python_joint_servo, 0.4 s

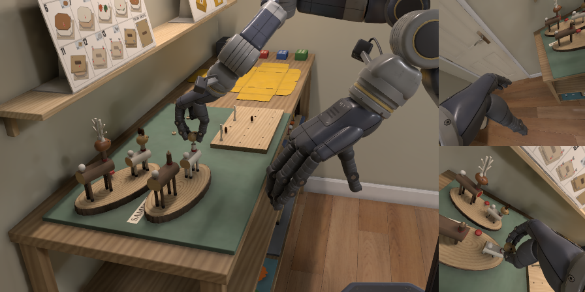R joints 4 93 -105 71 59 -83 103, 593 -22 127, 3 -2 -100, 87 -50 4, 17, tips 16 29 124, 24 61 125, 6 61 125, -10 42 56, -22 42 51. L joints 85 57 -47 123 60 -107 19, 374 381 233, 0 0 -100, -99 -17 0, 96, tips 15 12 123, 21 -106 124, 4 -106 125, -13 -107 122, -28 -104 102. Torso joints 561. Base. Camera 475 897 565, 5 -89 -45, -100 -4 -3
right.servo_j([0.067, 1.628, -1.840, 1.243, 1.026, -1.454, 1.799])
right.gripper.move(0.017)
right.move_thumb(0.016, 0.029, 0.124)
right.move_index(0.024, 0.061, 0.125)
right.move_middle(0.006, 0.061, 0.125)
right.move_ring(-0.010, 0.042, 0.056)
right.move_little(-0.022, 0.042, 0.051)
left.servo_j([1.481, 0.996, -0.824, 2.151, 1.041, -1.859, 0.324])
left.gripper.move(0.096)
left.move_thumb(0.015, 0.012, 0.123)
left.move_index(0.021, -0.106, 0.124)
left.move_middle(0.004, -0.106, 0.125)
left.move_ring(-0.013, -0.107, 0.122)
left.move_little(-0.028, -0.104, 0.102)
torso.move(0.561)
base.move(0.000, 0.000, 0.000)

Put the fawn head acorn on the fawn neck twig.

right.servo_j([0.067, 1.617, -1.844, 1.241, 1.016, -1.447, 1.804])
right.gripper.move(0.002)
right.move_thumb(0.017, 0.041, 0.121)
right.move_index(0.023, 0.055, 0.124)
right.move_middle(0.006, 0.056, 0.123)
right.move_little(-0.021, 0.041, 0.051)
